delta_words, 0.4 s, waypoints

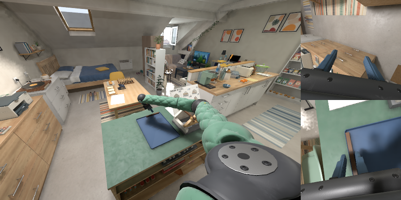R 17 672 852, 45 87 22, 44 0 -90, 24. L -630 511 114, -27 82 51, 23 57 -79, 70. Base. Camera 1609, 0 53 85, 100 0 0

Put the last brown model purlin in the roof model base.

R right 13 down 54 away 9 tipaway 3 tipright 6 open 3 L right 0 B500500500
